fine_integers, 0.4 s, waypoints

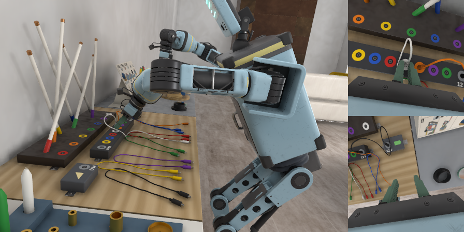R 478 -348 250, 10 1 -100, 1 -100 -1, 42. L 606 67 59, 57 1 -82, 0 -100 -1, 12. Base. Camera 326 1101 421, 4 -96 -27, -99 -7 9
47793,-34782,24983,-31317,-127,-1557,4155,60611,6703,5895,-29891,21,-9400,1203,0,0,0

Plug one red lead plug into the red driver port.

47774,-34780,24966,-31320,-130,-1554,4156,60504,6686,6108,-29888,19,-9394,2256,5,6,1
